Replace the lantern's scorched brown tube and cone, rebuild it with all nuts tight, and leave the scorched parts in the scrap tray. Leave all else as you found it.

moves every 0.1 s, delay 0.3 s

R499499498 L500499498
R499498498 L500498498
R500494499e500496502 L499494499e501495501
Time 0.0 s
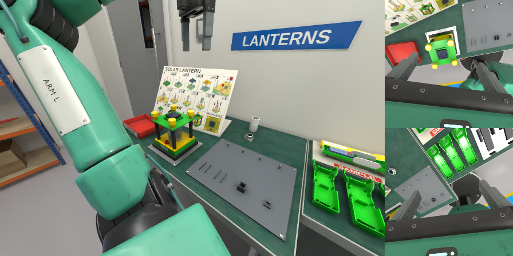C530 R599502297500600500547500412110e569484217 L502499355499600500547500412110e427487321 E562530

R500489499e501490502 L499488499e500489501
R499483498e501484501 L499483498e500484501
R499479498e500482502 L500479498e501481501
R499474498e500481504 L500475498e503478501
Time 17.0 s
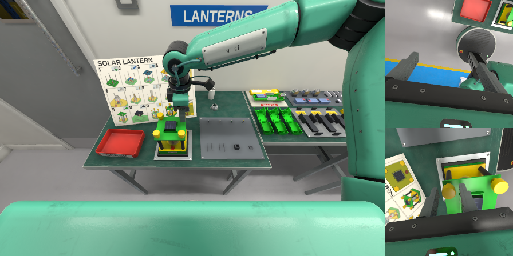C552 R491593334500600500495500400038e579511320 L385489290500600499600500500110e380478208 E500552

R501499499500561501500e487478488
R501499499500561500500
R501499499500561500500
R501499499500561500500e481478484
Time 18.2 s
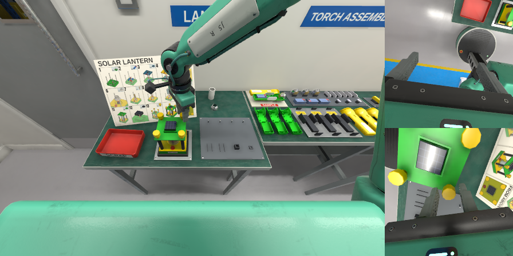C552 R491593334500600500472500596038e555481298 L385489290500600499600500500110e380477208 E500552

R502499499500443500500
R502499499501438500500
R501499499501438501500
R500499499500439501500
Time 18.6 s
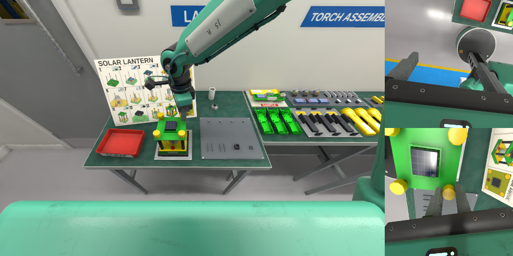C552 R491593334500600500460500592023e556481298 L385489290500600499600500500110e380477208 E500552

R500499499500439501500
R501499499500439501500e519524518
R501499499500439501500
R500499499500439501500
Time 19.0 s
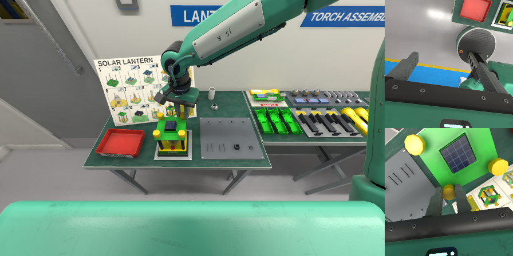C552 R491593334501600500401501514023e568493310 L385489290500600499600500500110e380477208 E500552

R500499499500439501500
R500499499500439501500e512522512
R501499499500439501500
R500499499500439501500
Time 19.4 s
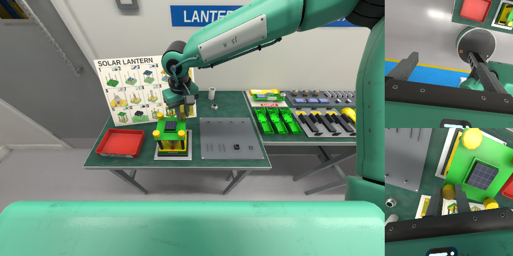C552 R491593334500600501427501431023e575503316 L385489290500600499600500500110e380477208 E500552

R500499499500439501500e509522510
R500499499500439501500
R500499499500438501500
R501499498500438501500e506518507
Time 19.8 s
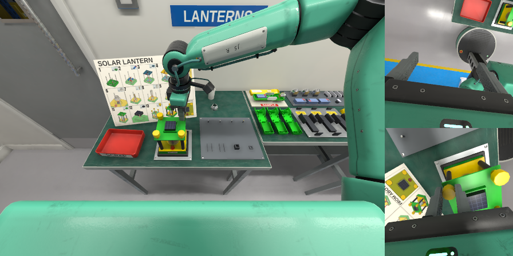C552 R491593334500600500508500400023e579511320 L385489290500600499600500500110e380477208 E500552

R501499498500439501500
R501499498501439501500
R500499498501439501500
R501499499500439501500e502514504
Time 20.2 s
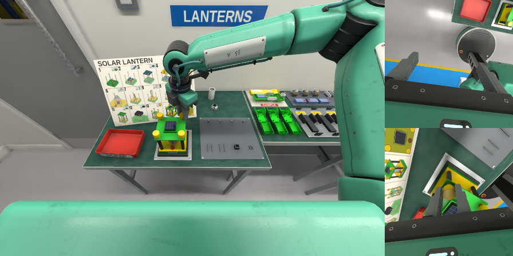C552 R491593334500600500577500436023e581518322 L385489290500600499600500500110e380478208 E500552

R501499499500439501500
R501499499501443501500
R500499499501463501500
hold
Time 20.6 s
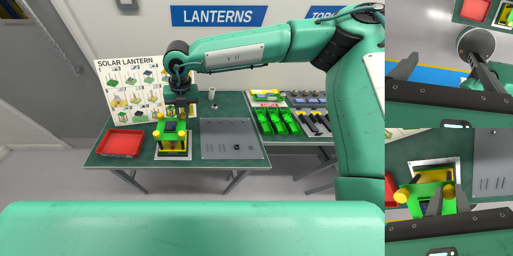C552 R491593334500600500595500531023e583525325 L385489290500600499600500500110e380477208 E500552

hold
R501499499500500500500
hold
hold
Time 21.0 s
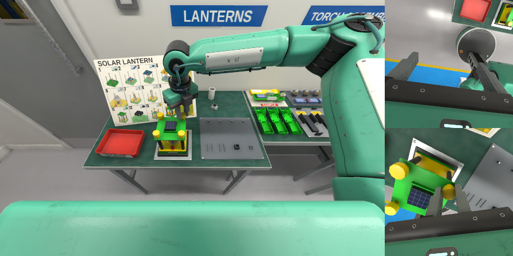C552 R491593334500600500580500560023e583528326 L385489290500600499600500500110e380477208 E500552

R501499498500525501515
R501499498500550501500e498489497
R501499499499560500500
R500498499499561500500e497483495
R501499499499561500500
R501499499500561500500
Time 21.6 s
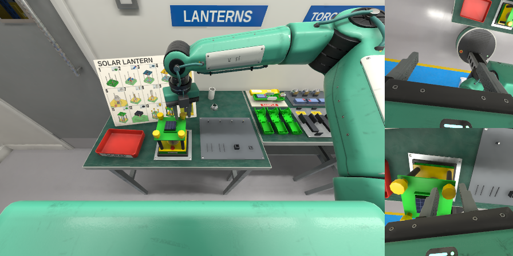C552 R491593333500600500598500518038e583526325 L385489290500600499600500500110e380478208 E500552

R501499499500561500500e496483494
R501499499500561500500
R501499499500561500500
R501499499500561500500e493482493
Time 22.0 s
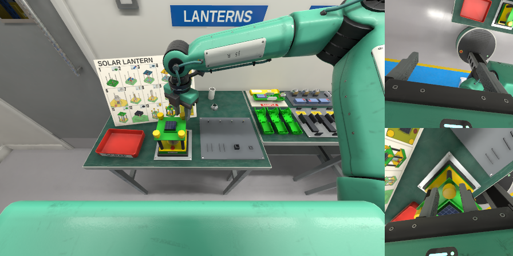C552 R491593334500600500575500434038e582519323 L385489290500600499600500500110e380477208 E500552

R501499499500561500500
R501499499500561501500e491479490
R501499499500561501500
R501499499500561500500
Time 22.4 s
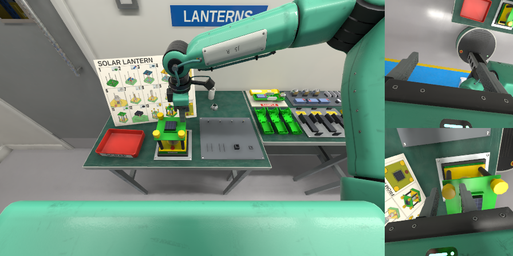C552 R491593334500600500484500401038e578510319 L385489290500600499600500500110e380477208 E500552

R501499499500561500500e486478488
R501499499499561500500
R500499499499561500500
R501499499500561500500e481477484
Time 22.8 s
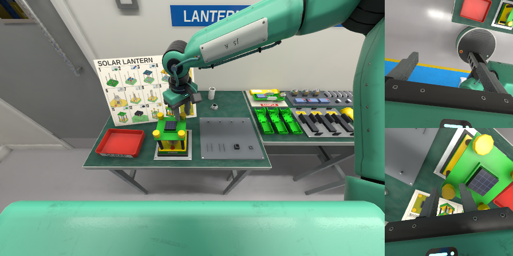C552 R491593334500600501419500441038e576503316 L385489290500600499600500500110e380477208 E500552

R501499499500561500500
R501499499500561500500
R501499499500561500500
R501499499500553500462
